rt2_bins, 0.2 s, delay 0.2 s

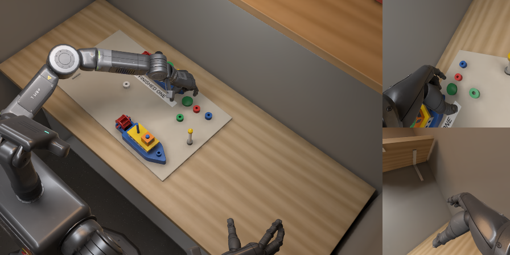R 328 -473 405, 86 38 -33, 49 -80 34, 96, tips 15 -12 123, 21 106 124, 4 106 125, -13 107 122, -28 104 102. L 668 60 85, -1 8 -100, -86 50 4, 51, tips 15 -1 125, 15 -92 126, 6 -43 74, -10 -40 66, -21 -39 59. Base. Camera -60 -574 1405, 41 33 -85, 67 -74 3

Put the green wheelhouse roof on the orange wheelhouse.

0 128 128 128 128 128 128 0 128 128 128 128 128 128 128 128 128 128 128 128 128 128 128 135 129 118 131 125 147 118 128 128 128 128 128 128 128 128 128 128 128 128 128 128 128 128 128 128
